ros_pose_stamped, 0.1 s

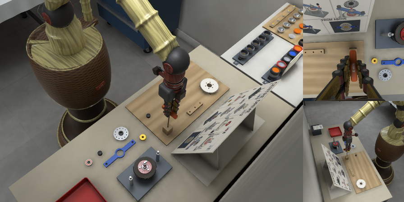R 640 -29 176, 0 0 -100, -15 -99 0, 14. Base. Camera 908 -507 1039, -34 45 -83, 79 61 1
pose: {position: {x: 0.6402, y: -0.0286, z: 0.1761}, orientation: {x: 0.997, y: -0.076, z: 0.002, w: 0.002}}
gripper: {position: 0.0145}
base: {forward: 0.0000, left: 0.0000, turn_left: 0.000}

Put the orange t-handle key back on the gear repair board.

pose: {position: {x: 0.6404, y: -0.0286, z: 0.1740}, orientation: {x: 0.997, y: -0.076, z: 0.002, w: 0.002}}
gripper: {position: 0.0000}
base: {forward: 0.0000, left: -0.0001, turn_left: 0.000}
